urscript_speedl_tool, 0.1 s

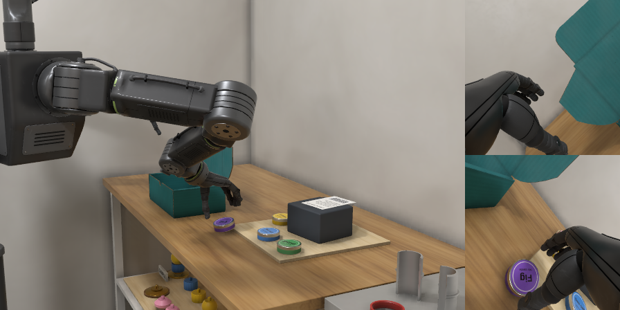R -35 403 1426, 20 98 9, 75 -21 63, 73, tips 12 -4 104, 18 82 106, 4 82 106, -11 82 103, -23 82 89. L -209 243 1867, 55 83 10, -81 56 -16, 72, tips 13 3 105, 18 -82 105, 3 -82 105, -10 -82 102, -23 -81 89. Base. Camera 464, 0 18 98, 100 1 0

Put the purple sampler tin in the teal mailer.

speedl(in_tool([0.007, 0.001, 0.132, 0.03, -0.03, -0.01]), a=5) # right
rq_move(33) # right
set_thumb([-0.001, 0.030, 0.000]) # right
set_index([0.000, -0.019, 0.001]) # right
set_middle([0.000, -0.026, 0.000]) # right
set_ring([0.000, -0.026, 0.000]) # right
set_little([0.000, -0.022, 0.008]) # right
speedl(in_tool([0.000, 0.000, 0.000, 0.00, 0.00, 0.00]), a=5) # left
rq_move(27) # left
set_thumb([0.000, 0.000, 0.000]) # left
set_index([0.000, 0.000, 0.000]) # left
set_middle([0.000, 0.000, 0.000]) # left
set_ring([0.000, 0.000, 0.000]) # left
set_little([0.000, 0.000, 0.000]) # left
set_base([0.000, 0.000, 0.00])
